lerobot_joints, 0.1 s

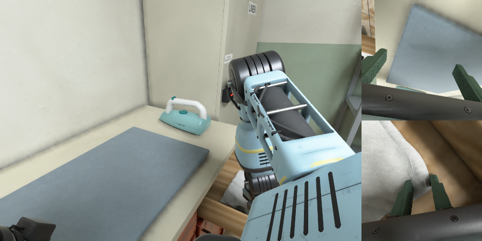R joints -23 133 -46 117 -2 -12 63, 175 -630 737, -10 -29 -95, -87 49 -6, 29. L joints 109 6 -74 102 -106 74 -164, 435 -152 982, 13 -55 -83, 98 22 1, 110. Torso joints 386. Head -59 25. Camera 169 -79 1322, 47 -78 -42, -86 -52 0
{"right_j1.pos": -22.7, "right_j2.pos": 133.2, "right_j3.pos": -45.8, "right_j4.pos": 116.7, "right_j5.pos": -2.2, "right_j6.pos": -12.4, "right_j7.pos": 62.8, "right_grip.pos": 26, "left_j1.pos": 108.6, "left_j2.pos": 6.0, "left_j3.pos": -73.7, "left_j4.pos": 102.1, "left_j5.pos": -106.4, "left_j6.pos": 73.9, "left_j7.pos": -164.0, "left_grip.pos": 100, "t1.pos": 386.0, "pan.pos": -58.9, "tilt.pos": 24.7}

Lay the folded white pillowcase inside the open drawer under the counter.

{"right_j1.pos": -22.6, "right_j2.pos": 133.0, "right_j3.pos": -45.6, "right_j4.pos": 116.4, "right_j5.pos": -2.2, "right_j6.pos": -12.4, "right_j7.pos": 62.7, "right_grip.pos": 17, "left_j1.pos": 108.7, "left_j2.pos": 6.0, "left_j3.pos": -73.7, "left_j4.pos": 102.0, "left_j5.pos": -106.4, "left_j6.pos": 73.9, "left_j7.pos": -164.0, "left_grip.pos": 100, "t1.pos": 385.9, "pan.pos": -58.9, "tilt.pos": 24.7}
